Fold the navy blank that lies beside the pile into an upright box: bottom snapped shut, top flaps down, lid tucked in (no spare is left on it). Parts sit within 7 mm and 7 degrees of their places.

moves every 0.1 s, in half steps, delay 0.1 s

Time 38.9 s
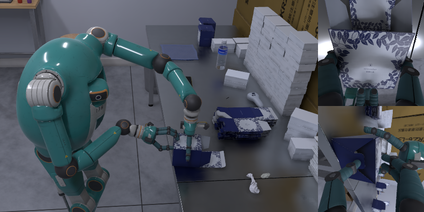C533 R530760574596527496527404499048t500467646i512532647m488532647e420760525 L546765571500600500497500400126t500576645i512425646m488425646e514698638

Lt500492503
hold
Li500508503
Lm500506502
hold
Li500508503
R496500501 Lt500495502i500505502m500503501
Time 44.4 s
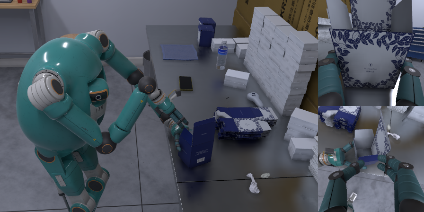C533 R534731566564576507533481408030t500476645i512523646m488523647e455745543 L553767578548500412412500452126t500574646i512427647m488428647e479741683

R506574498504500502500e458530489
R529556512
R556524528
R560520532
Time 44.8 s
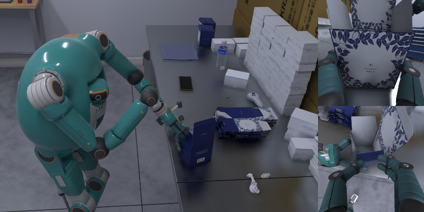C533 R540742568563577508533482407030t500476645i512523646m488523647e452748543 L553767578548500412412500452126t500574646i512427647m488428647e479741683

R548530524
R532542515
R519546510
R510534505
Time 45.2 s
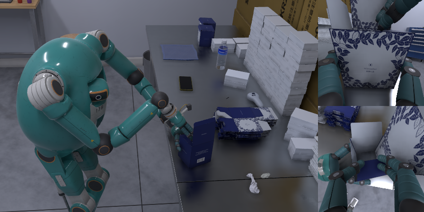C533 R548750572563577508533482407030t500476645i512523646m488523647e453746545 L553767578548500412412500452126t500574646i512427647m488428647e479742683

R504514502
R504482502
R510450505t500500501
R525426513
